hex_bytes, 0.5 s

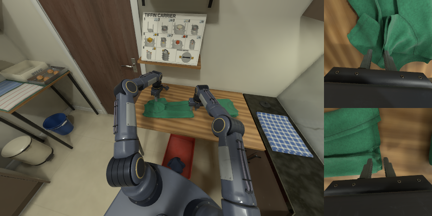R 255 664 568, 1 99 14, 100 0 -2, 28. L -40 654 678, 0 100 0, -50 0 -87, 29. Base. Head 29 49. Camera 719, 0 75 66, 100 0 0

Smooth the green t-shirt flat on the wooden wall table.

8307F76BD800800800BF78017EC6CD800800800BC9800800800800800
